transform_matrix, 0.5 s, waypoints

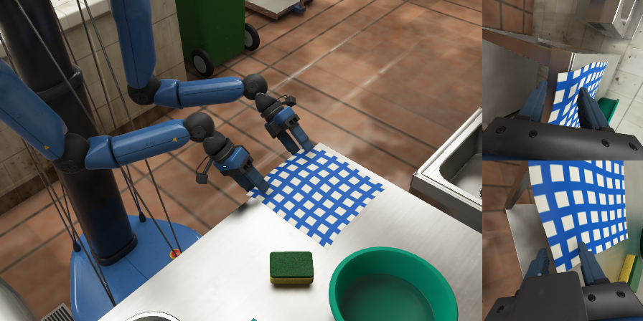R 484 206 8, 60 27 -76, 78 2 62, 50. L 477 398 3, 80 1 -60, 60 1 80, 50. Camera 1079 -392 936, -53 48 -70, 71 70 -5
right matrix: -0.184 0.782 0.595 0.484 0.963 0.022 0.268 0.206 0.197 0.622 -0.758 0.008; gripper: 0.050
left matrix: -0.019 0.597 0.802 0.477 1.000 0.013 0.014 0.398 -0.002 0.802 -0.597 0.003; gripper: 0.050

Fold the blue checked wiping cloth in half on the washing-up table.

right matrix: -0.190 0.777 0.600 0.486 0.961 0.021 0.276 0.206 0.202 0.629 -0.751 0.020; gripper: 0.000
left matrix: -0.021 0.584 0.812 0.479 1.000 0.012 0.017 0.398 0.000 0.812 -0.584 0.015; gripper: 0.000
